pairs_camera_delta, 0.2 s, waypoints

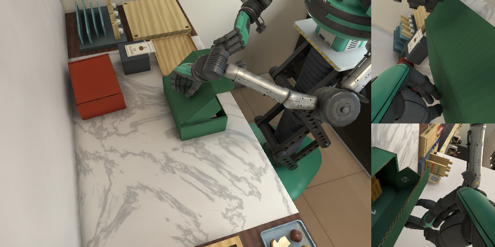R 96 -232 876, -88 42 22, 23 78 -59, 6, tips 15 37 124, 21 57 125, 4 58 126, -12 58 122, -28 60 109. L 3 -102 895, -25 65 72, 37 75 -55, 6, tips 15 -36 124, 21 -57 126, 4 -57 125, -12 -58 121, -28 -60 110. Base. Camera 779, 0 -62 -79

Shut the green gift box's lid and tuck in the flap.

R: position x=+9 y=+33 z=+1 rotation rx=-0.7 ry=-1.7 rz=+1.2 grip=+1 thumb thumb_x=+0 thumb_y=-1 thumb_z=+0 index index_x=+0 index_y=+0 index_z=+0 middle middle_x=+0 middle_y=+0 middle_z=+0 ring ring_x=+0 ring_y=+0 ring_z=+0 little little_x=+0 little_y=+0 little_z=+0 | L: position x=+0 y=+0 z=+1 rotation rx=+0.1 ry=+0.0 rz=+0.0 grip=-1 thumb thumb_x=+0 thumb_y=+0 thumb_z=+0 index index_x=+0 index_y=-1 index_z=+0 middle middle_x=+0 middle_y=-1 middle_z=+0 ring ring_x=+0 ring_y=-1 ring_z=+0 little little_x=+0 little_y=+0 little_z=+0 | base forward=+0 left=+0 turn_left=+0.0
